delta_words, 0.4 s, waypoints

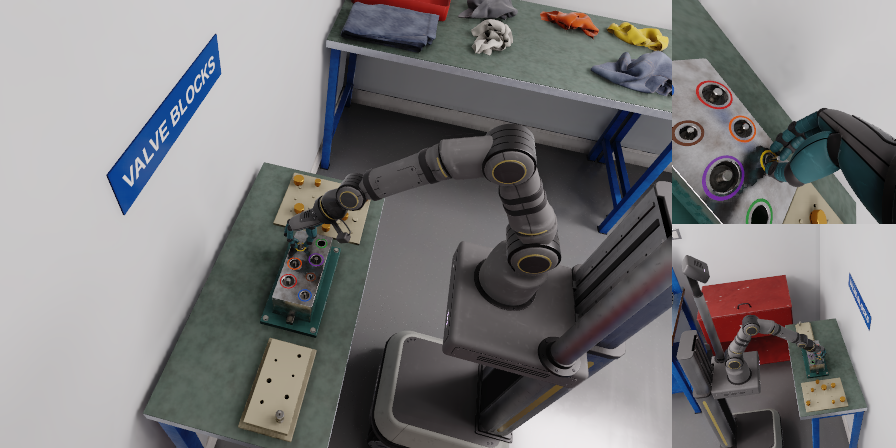R -5 915 658, 0 100 0, -100 0 9, 12, tips 13 27 105, 21 51 105, 6 51 106. Base. Camera 1018, 7 78 62, 100 -9 0

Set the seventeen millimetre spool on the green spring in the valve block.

R up 1 open 6t500498500i499504500m500504499 B500500500
